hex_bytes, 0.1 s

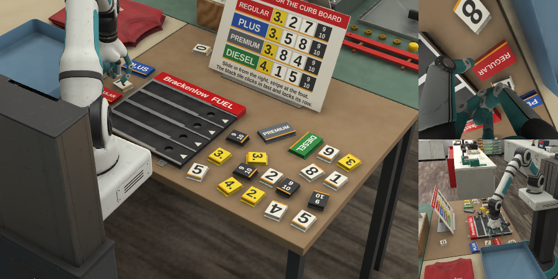R -300 1221 1789, 0 100 -2, 55 2 83, 63, tips 0 -53 147, -20 7 93, 19 27 146, -19 27 146, 13 4 121. Base. Camera 1280, 0 63 78, 100 0 0

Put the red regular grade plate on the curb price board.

800800800800800800997800800800800800800800800800800800800800800800800800800
